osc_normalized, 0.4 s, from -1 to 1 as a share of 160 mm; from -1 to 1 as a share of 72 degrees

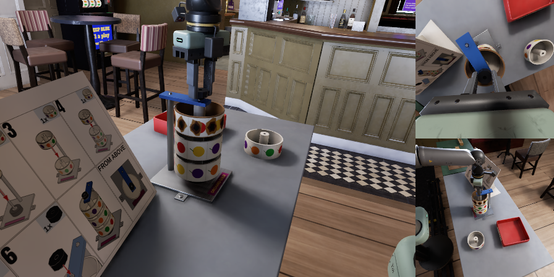R 590 -36 228, 0 0 -100, -41 -91 0, 31. Camera 350 503 410, 33 -83 -45, -92 -40 5

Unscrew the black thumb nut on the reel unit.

[0.000, -0.001, 0.000, 0.004, 0.002, 0.668, 0.99]
